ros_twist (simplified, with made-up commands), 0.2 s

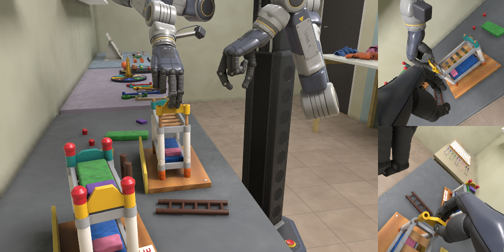R 512 138 224, 5 1 -100, 50 87 3, 3, tips 15 38 124, 23 56 125, 7 55 126, -10 43 56, -22 42 50. L 364 220 262, 0 0 -100, -81 59 0, 25, tips 15 -27 124, 23 -67 126, 7 -67 125, -10 -40 66, -21 -39 59. Base. Camera 1021 748 426, -64 -70 -32, -73 68 -1

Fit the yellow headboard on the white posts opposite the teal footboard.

right_twist: {linear: {x: 0.001, y: -0.001, z: -0.036}, angular: {x: 0.00, y: 0.00, z: 0.00}}
right_gripper: {position: 0.001}
right_thumb: {thumb_x: 0.000, thumb_y: 0.000, thumb_z: 0.000}
right_index: {index_x: 0.000, index_y: 0.000, index_z: 0.000}
right_middle: {middle_x: 0.000, middle_y: 0.000, middle_z: 0.000}
right_ring: {ring_x: 0.000, ring_y: 0.000, ring_z: 0.000}
right_little: {little_x: 0.000, little_y: 0.000, little_z: 0.000}
left_twist: {linear: {x: 0.000, y: 0.000, z: 0.000}, angular: {x: 0.00, y: 0.00, z: 0.00}}
left_gripper: {position: 0.025}
left_thumb: {thumb_x: 0.000, thumb_y: 0.000, thumb_z: 0.000}
left_index: {index_x: 0.000, index_y: 0.000, index_z: 0.000}
left_middle: {middle_x: 0.000, middle_y: 0.000, middle_z: 0.000}
left_ring: {ring_x: 0.000, ring_y: 0.000, ring_z: 0.000}
left_little: {little_x: 0.000, little_y: 0.000, little_z: 0.000}
cmd_vel: {linear: {x: 0.000, y: 0.000}, angular: {z: 0.00}}
